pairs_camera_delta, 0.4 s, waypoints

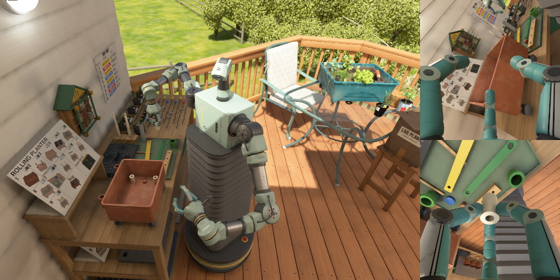R -357 -112 1688, 10 83 54, 98 -19 10, 22, tips 0 -20 146, 16 9 146, -17 9 146. L -127 255 1175, -53 -52 67, 73 12 67, 67, tips 0 42 146, 36 -21 147, -36 -21 146. Base. Camera 1999, 1 -79 -61

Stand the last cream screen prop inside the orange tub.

R: position x=-35 y=+44 z=-103 rotation rx=+0.5 ry=+12.0 rz=+10.7 grip=-14 thumb thumb_x=+0 thumb_y=+5 thumb_z=-2 index index_x=-8 index_y=-5 index_z=-4 middle middle_x=+6 middle_y=-3 middle_z=-3 | L: position x=+1 y=+0 z=+0 rotation rx=-0.2 ry=-0.1 rz=-0.1 grip=+1 index index_x=-1 index_y=+0 index_z=+0 middle middle_x=+0 middle_y=+0 middle_z=+0 | base forward=+0 left=+0 turn_left=+0.0
